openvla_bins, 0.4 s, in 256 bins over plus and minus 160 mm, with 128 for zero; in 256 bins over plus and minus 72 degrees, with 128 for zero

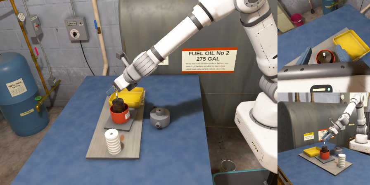R -100 -18 931, -55 36 75, 57 -50 65, 71. Camera 679, -9 -83 -55

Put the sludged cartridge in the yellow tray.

130 145 139 128 128 128 140
